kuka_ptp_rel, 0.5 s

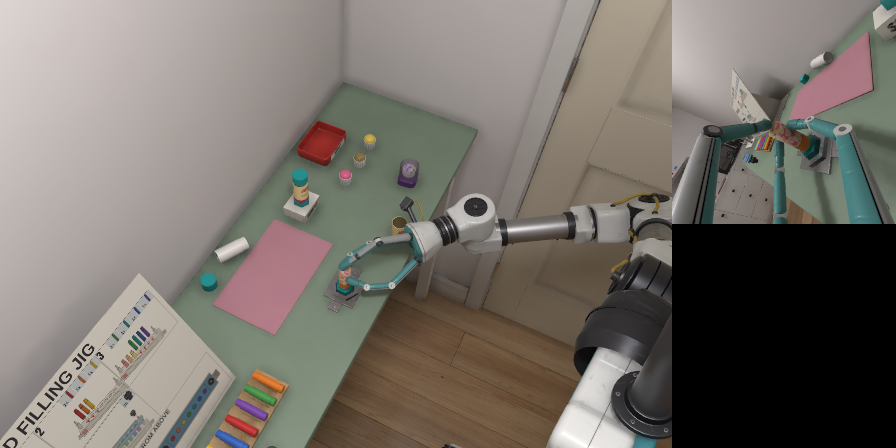R joints 11 62 -31 116 -38 21 -93, 548 -95 66, 52 84 -15, -7 -13 -99, 27, tips 0 -27 200, 17 1 197, -15 0 196. Torso joints 251. Base. Camera 164 471 1161, 35 -48 -81, -81 -59 0

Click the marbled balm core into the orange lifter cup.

PTP_REL {A1 -0.52, A2 -1.04, A3 0.04, A4 -0.99, A5 -0.16, A6 0.56, A7 -0.97}
GRIP(14.4)
SET_thumb({thumb_x 0.0, thumb_y 1.2, thumb_z 0.4})
SET_index({index_x 0.3, index_y 1.6, index_z 0.8})
SET_middle({middle_x -0.9, middle_y 1.0, middle_z 0.9})
